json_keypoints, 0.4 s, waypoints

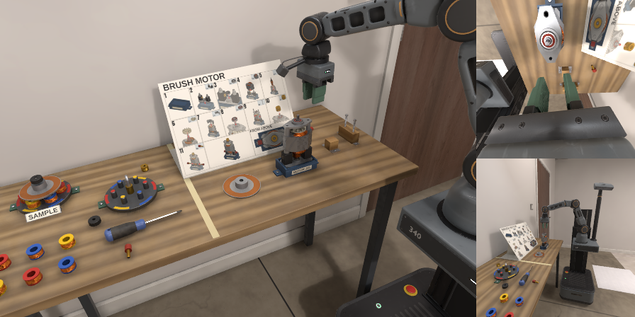R 247 -422 227, -1 1 -100, 13 -99 -1, 28. Base. Camera 777 345 634, -29 -78 -56, -92 39 -6
{"arm": {"points": [247.6, -423.0, 347.2, 243.7, -397.9, 227.5, 250.0, -445.4, 227.0]}, "base": [0.0, 0.0, 0.000]}

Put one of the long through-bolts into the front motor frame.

{"arm": {"points": [123.7, -443.8, 344.5, 125.2, -418.6, 224.7, 120.3, -466.3, 224.3]}}
